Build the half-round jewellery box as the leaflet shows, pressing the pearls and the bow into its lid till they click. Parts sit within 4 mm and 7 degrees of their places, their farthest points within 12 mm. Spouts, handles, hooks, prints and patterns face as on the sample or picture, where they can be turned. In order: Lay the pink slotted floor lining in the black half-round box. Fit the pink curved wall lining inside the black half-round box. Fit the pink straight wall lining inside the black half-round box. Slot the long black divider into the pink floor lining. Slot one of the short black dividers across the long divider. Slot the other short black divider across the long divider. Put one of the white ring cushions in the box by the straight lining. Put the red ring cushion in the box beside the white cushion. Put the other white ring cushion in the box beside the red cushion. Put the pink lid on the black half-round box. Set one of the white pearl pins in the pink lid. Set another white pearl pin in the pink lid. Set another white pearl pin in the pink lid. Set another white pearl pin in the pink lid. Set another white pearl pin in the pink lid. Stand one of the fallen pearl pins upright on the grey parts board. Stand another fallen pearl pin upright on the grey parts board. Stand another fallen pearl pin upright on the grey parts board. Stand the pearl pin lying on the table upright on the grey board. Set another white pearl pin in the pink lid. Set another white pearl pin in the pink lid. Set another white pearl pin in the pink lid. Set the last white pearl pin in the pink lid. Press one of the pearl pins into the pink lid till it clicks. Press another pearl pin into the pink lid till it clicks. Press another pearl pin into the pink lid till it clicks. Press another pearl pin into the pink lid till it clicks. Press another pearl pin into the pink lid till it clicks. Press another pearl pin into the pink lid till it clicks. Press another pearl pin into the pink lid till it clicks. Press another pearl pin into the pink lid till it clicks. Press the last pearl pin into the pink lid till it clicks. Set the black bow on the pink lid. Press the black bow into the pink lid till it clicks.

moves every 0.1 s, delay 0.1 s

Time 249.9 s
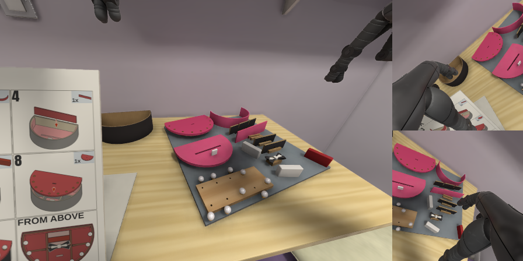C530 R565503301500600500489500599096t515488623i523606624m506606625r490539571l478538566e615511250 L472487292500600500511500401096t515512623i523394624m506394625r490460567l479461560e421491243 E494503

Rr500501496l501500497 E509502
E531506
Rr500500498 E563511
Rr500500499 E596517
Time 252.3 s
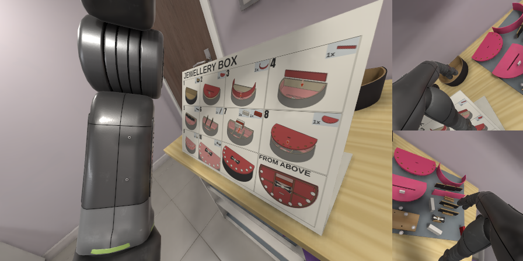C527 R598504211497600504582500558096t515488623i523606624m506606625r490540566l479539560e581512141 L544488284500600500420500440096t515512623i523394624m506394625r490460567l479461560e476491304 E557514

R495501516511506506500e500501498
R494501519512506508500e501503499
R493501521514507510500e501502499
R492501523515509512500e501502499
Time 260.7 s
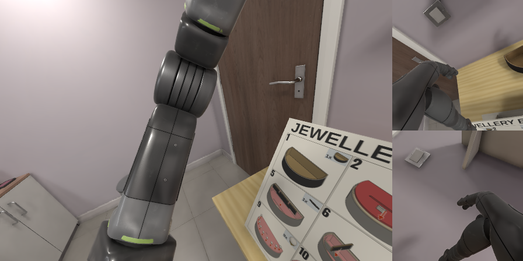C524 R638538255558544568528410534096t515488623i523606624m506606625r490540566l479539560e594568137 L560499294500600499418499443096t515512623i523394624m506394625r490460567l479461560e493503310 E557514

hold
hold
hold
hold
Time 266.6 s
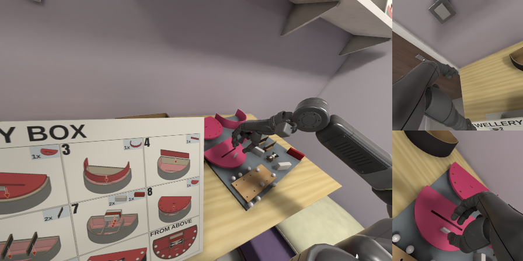C536 R556573338500600500432500574022t515529624i524565625m506565625r490540566l479539560e630548274 L429494285500600500561500421096t515512623i523394624m506394625r490460567l479461560e413499216 E462522

hold
hold
hold
R499499500
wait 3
R500504499
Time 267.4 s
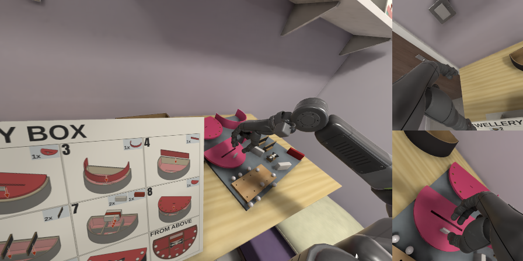C536 R556573339500600500432500574022t515529624i524565625m506565625r490540566l479539560e630548275 L429494285500600500561500421096t515512623i523394624m506394625r490460567l479461560e413499216 E462522

R500510499
R501517499
R501519499
R500516499
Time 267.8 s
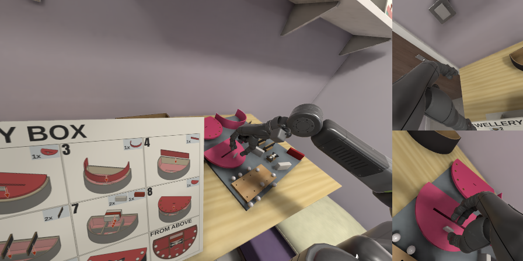C536 R556579339500600500432500574022t515529624i524565625m506565625r490540566l479539560e631548273 L429494285500600500561500421096t515512623i523394624m506394625r490460567l479461560e413499216 E462522

R500511499
R500506499
hold
hold
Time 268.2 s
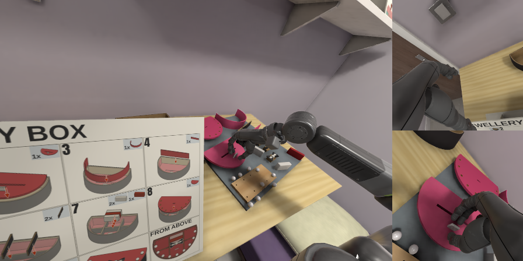C536 R556583339500600500432500574022t515529624i524565625m506565625r490540566l479539560e631547271 L429494285500600500561500421096t515512623i523394624m506394625r490460567l479461560e413499216 E462522

hold
Rt500505500i500496500m500495500
hold
Ri500495500m500495500
Rt500504500i500495500m500495500
Rt500504500i500495500m500495500
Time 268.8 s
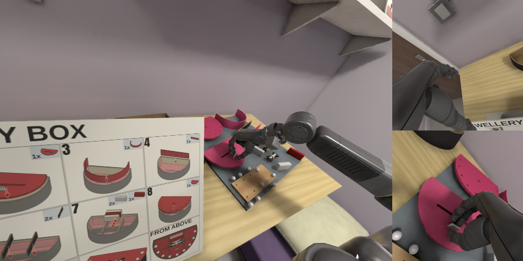C536 R556583339500600500432500574013t515533624i524562625m506560625r490540566l479539560e631547271 L429494285500600500561500421096t515512623i523394624m506394625r490460567l479461560e413499216 E462522

Rt500504500i500495500m500495500
Rt500504500i500495500m500494500
Rt500504500i500495500m500495500
Rt500499500i500495500m500500499
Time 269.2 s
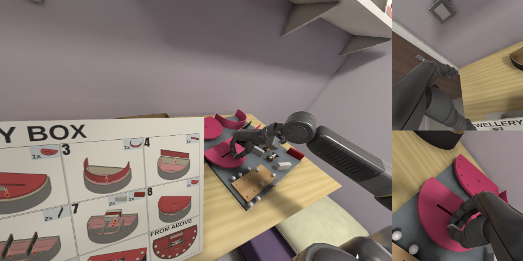C536 R556583339500600500432500574003t515537625i524556626m506555626r490540566l479539560e631547271 L429494285500600500561500421096t515512623i523394624m506394625r490460567l479461560e413499216 E462522

Rt500505498i499499499m500498498l500500499
Rt500507498i499499499m500497498r500500497l501500497
Rt501509498i499499499m500496499
Rt501507498r500500497l501500497
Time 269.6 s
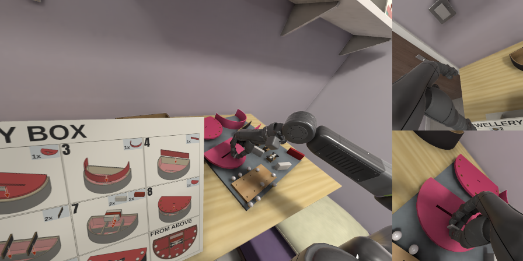C536 R556583339500600500432500574002t515537624i524554626m506554625r490540565l479539559e631547271 L429494285500600500561500421096t515512623i523394624m506394625r490460567l479461560e413499216 E462522

Ri500497499r500500497l500500497
hold
hold
R500494498i499497499r500501498l500501499
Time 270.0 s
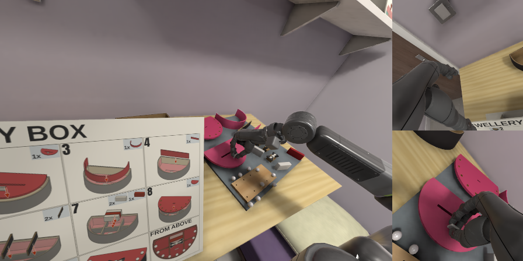C536 R556583339500600500432500574001t515537624i524554626m506553626r490540561l479539555e631547271 L429494285500600500561500421096t515512623i523394624m506394625r490460567l479461560e413499216 E462522

R500489498
R499483499
R499479499
R497471500e497504513
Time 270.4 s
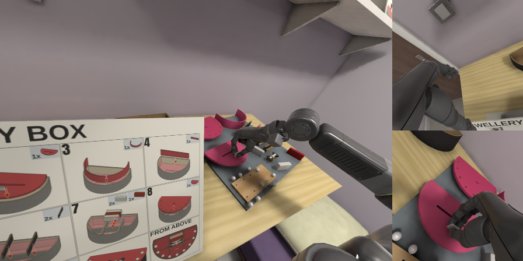C536 R556580339500600500432500574001t516538624i524554626m506553626r490541559l479540554e631547272 L429494285500600500561500421096t515512623i523394624m506394625r490460567l479461560e413499216 E462522

R493465500e495506520
R477467503501501501500
R461476505501503501500
R449486507501504501500
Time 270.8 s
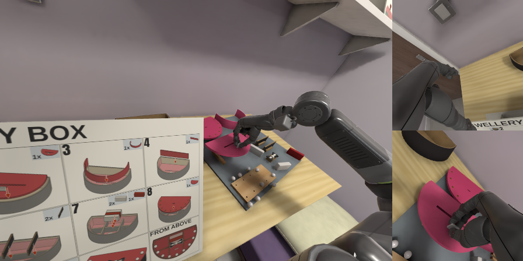C536 R552568340499600501433499574001t516538624i524554626m506553626r490541559l478540554e628549281 L429494285500600500561500421096t515512623i523394624m506394625r490460567l479461560e412499216 E462522

R446492507502504501500
R445495508502504502500
R445495508502505502500
R444496507502505502500
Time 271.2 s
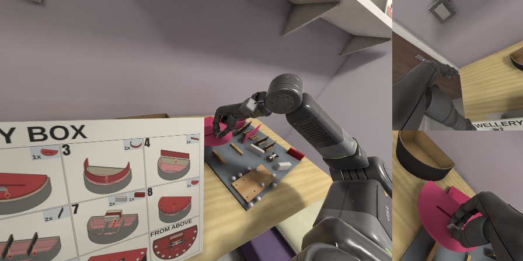C536 R531564343498600502437497578001t516538624i524554626m506553626r490541559l478540554e615551302 L429494285500600500561500421096t515512623i523394624m506394625r490460567l479461560e413499216 E462522

R444497507502504502500
R444499507502504501500e447503537
R445500507503504501500
R445500507503505501500
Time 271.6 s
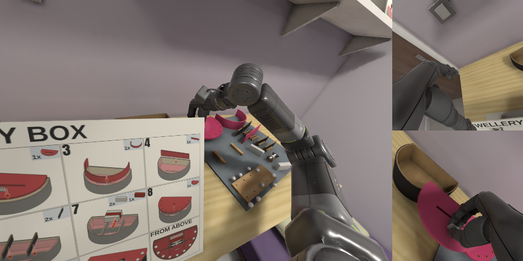C536 R508564346496600504442494582001t516538624i524554626m506553626r490541559l478540554e594553320 L429494284500600500561500421096t515512623i523394624m506394625r490460567l479461560e413499216 E462522

R445501508502505502500
R446501507502504502500
R449502507503504501500
R456501506503503501500
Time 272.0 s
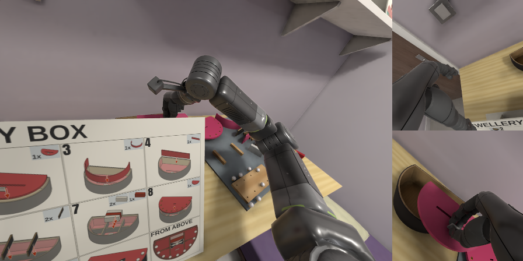C536 R486564350494600507448491585001t516538624i524554626m506553626r490541559l478540554e572553329 L429494284500600500561500421096t515512623i523394624m506394625r490460567l479461560e413498215 E462522

R464500504502503501500
R474500502
R483500501501501501500e484497501
R492499501
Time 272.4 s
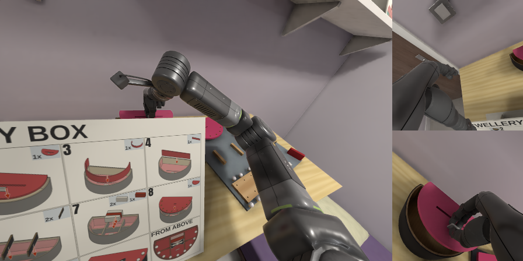C536 R470565352494599510452489587001t516538624i524554626m506553626r490541559l479540554e557553331 L430494284500600500561500421096t515512623i523394624m506394625r490460567l479461560e414498215 E462522

hold
hold
hold
Rt500505499m500496498r499501499l500501499
hold
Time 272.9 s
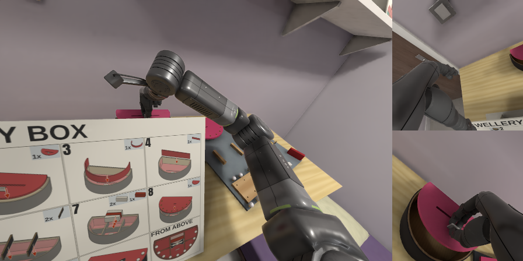C536 R468565353494599510452488587001t516538624i524554626m506553626r490541559l478540554e555552331 L430494284500600500561500421096t515512623i523394624m506394625r490460567l479461560e414498215 E462522

hold
R501499499
hold
hold
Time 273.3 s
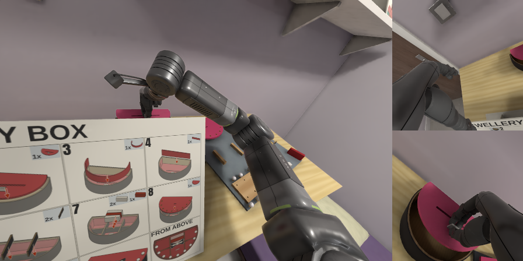C536 R468565353493599510452488587001t515538625i524554626m507553626r490542559l478541553e556552331 L430494284500600500561500421096t515512623i523394624m506394625r490460567l479461560e414498215 E462522

hold
R500501498500499500500
R500503499501497499500
R501506499501495498500
R501507500501494498500
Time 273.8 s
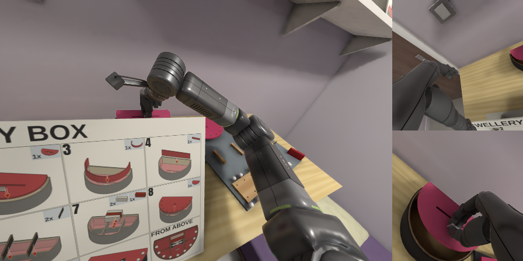C536 R468566352494599510450488586001t515538625i524554626m507553626r490542559l478541553e556553331 L430494284500600500561500421096t515512623i523394624m506394625r490460567l479461560e414498215 E462522

R501506499500494499500
R501504499500496499500
hold
R500500499
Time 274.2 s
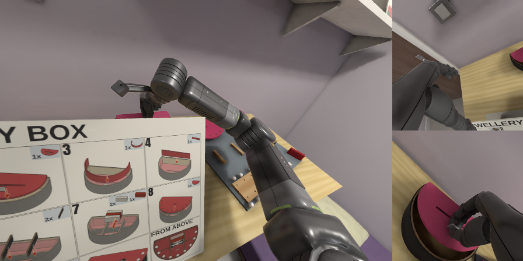C536 R469569353495599511444488582001t515538625i524554626m507553626r490542559l478541553e558555331 L430494284500600500561500421096t515512623i523394624m506394625r490460567l479461560e414498215 E462522

hold
hold
R500503500501499500500
R500509500
R500516500
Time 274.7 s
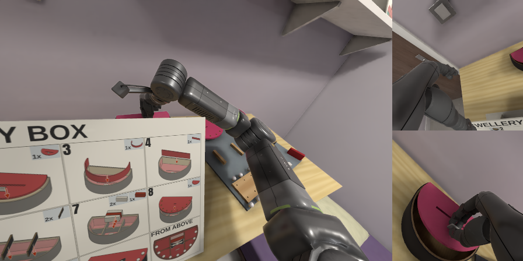C536 R469570353495599511443488581001t515538625i524554626m507553626r490542559l478541553e558555331 L430494284500600500561500421096t515512623i523394624m506394625r490460567l479461560e414498215 E462522

R499519499
R499521499498500499500
R500522500496500497500
R499520500491500494500i500499500
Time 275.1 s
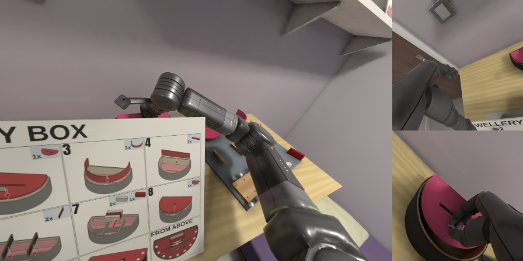C536 R468577353495599511443489581002t515536625i524553625m507552625r490542559l478541553e559559331 L429494284500600500561500421096t515512623i523394624m506394625r490460567l479461560e413498216 E462522

R499518501487500492500
R499514500487500492500e486498501
R500512499489500494500e489498500
R501509496493500496500
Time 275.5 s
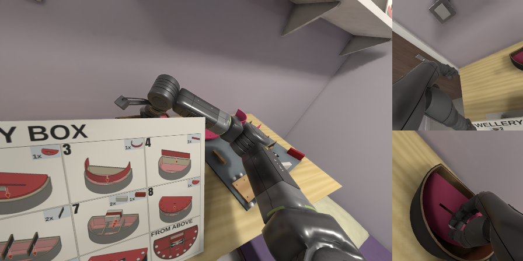C536 R468584353504600496443506582003t515534626i523553625m507553625r490542559l478541553e556560331 L429494284500600500561500421096t515512623i523394624m506394625r490460567l479461560e413498216 E462522

R503508494
R503507494
R502504496t500508497
hold
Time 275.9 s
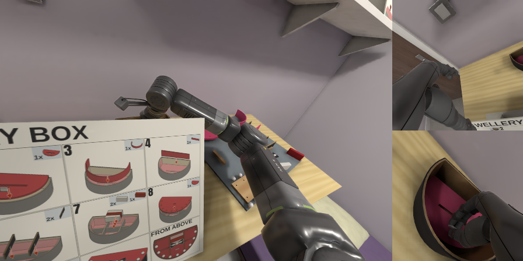C536 R469587353508599491443512581001t515536625i524553626m507552625r490542559l478541553e555560331 L429495285500600500561500421096t515512623i523394624m506394625r490460567l479461560e413499216 E462522

hold
hold
Rt500504499m500499499
Rt500499500i500499500m500499500
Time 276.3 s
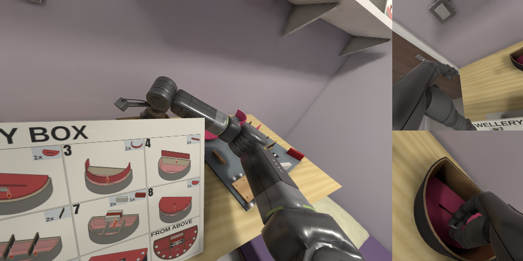C536 R469588352508599490443512581001t515537624i524554626m507552625r490542559l478541553e555561331 L429494285500600500561500421096t515512623i523394624m506394625r490460567l479461560e413499216 E462522

Ri500501500m500501500
Rt500498500i500502500m500502500
Rt500498500i500503500m500503500
Rt500497500i500504500m500503500
